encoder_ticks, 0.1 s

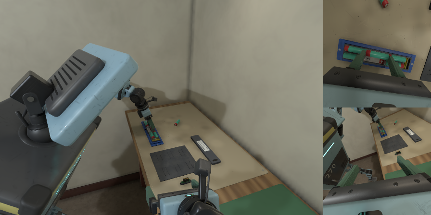R joints 97 30 -36 100 -63 88 -33, 465 -64 247, -29 82 -49, 96 27 -10, 110. L joints 74 117 -60 124 87 -51 -143, 353 557 55, 31 11 -94, 33 -94 0, 64. Torso joints 330. Base. Camera 455 -368 623, -4 90 -44, 100 3 -2
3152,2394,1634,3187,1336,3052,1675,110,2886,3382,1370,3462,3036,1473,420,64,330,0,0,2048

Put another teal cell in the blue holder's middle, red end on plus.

3152,2393,1633,3186,1336,3052,1675,110,2834,3298,1461,3370,3124,1302,366,55,330,0,0,2048
